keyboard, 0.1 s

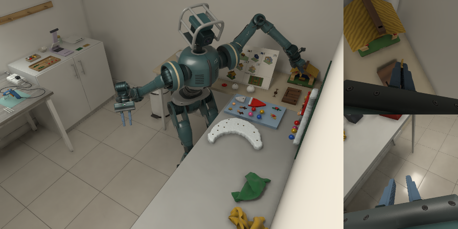R -307 920 1050, 11 74 -66, -99 0 -16, 25. L 878 967 1588, 55 83 5, 29 -13 -95, 4. Base. Camera 1148, -4 64 77, 100 6 0

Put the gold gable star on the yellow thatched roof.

L> d4 r6 w7 k1 e3 x3
